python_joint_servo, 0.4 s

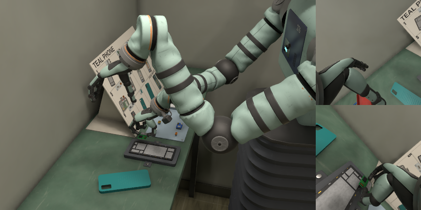R joints 38 4 -45 80 27 -102 95, 491 8 41, -1 -1 -100, 99 -16 -1, 14, tips 14 21 91, 14 57 92, 5 38 53. L joints 47 7 4 105 61 -146 67, 535 188 284, 0 0 -100, -100 0 0, 81, tips 13 10 103, 18 -89 104, 3 -90 105. Torso joints 356. Base. Camera 346 899 695, 9 -86 -51, -99 -11 1
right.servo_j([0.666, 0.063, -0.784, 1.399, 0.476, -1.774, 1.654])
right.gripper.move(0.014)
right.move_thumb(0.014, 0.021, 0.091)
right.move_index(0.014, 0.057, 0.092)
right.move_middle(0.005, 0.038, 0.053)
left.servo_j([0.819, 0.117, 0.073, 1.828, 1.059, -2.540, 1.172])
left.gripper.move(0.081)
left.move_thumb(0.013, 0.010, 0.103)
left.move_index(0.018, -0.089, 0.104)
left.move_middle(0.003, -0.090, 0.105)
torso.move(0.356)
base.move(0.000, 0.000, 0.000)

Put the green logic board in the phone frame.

right.servo_j([0.705, 0.012, -0.828, 1.253, 0.417, -1.659, 1.670])
right.gripper.move(0.000)
right.move_thumb(0.014, 0.026, 0.089)
right.move_index(0.015, 0.051, 0.089)
left.servo_j([0.819, 0.116, 0.073, 1.828, 1.060, -2.541, 1.173])
